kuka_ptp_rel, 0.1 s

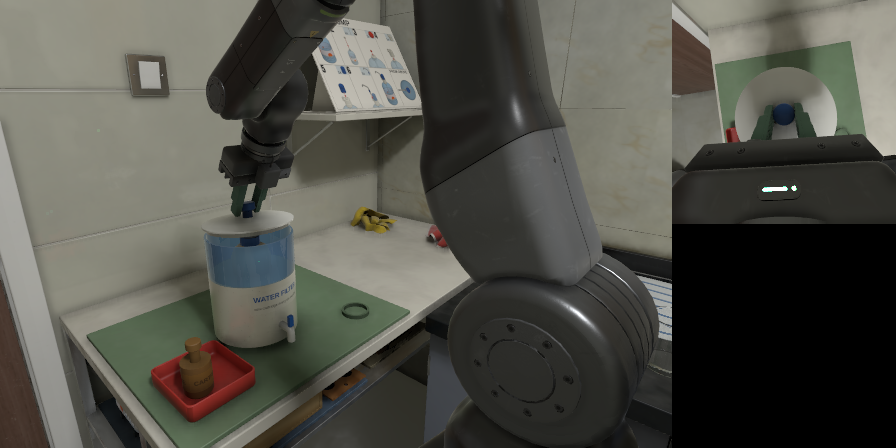R joints -10 25 96 -3 29 4, 600 20 255, 50 6 -86, 12 -99 0, 29. Torso joints 434. Camera -67 288 439, 78 -54 -30, -57 -82 -1

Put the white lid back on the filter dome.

PTP_REL {A1 0.06, A2 0.18, A3 0.13, A4 0.04, A5 -0.31, A6 -0.08}
GRIP(0.2)
